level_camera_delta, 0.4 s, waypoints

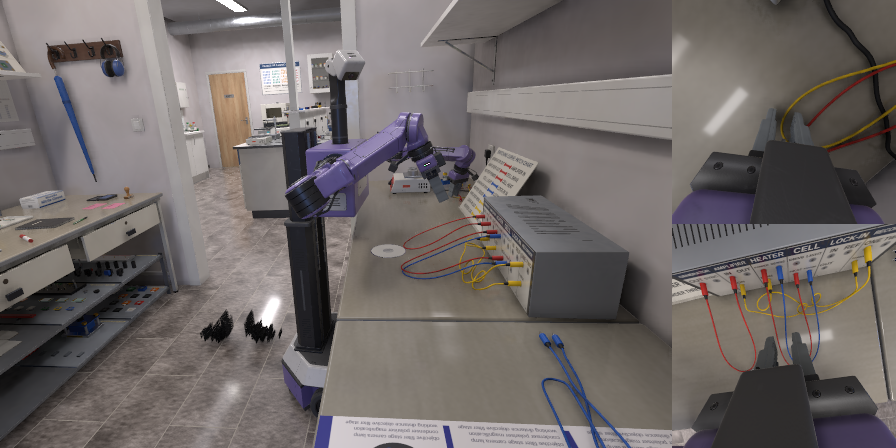R 282 264 1016, 42 90 -6, -14 0 -99, 23. L 563 466 1819, -14 95 28, 89 0 45, 24. Base. Camera 486, -2 31 95, 100 6 0

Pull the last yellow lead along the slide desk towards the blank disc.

R500500500 L500504500500500500500 B500500500
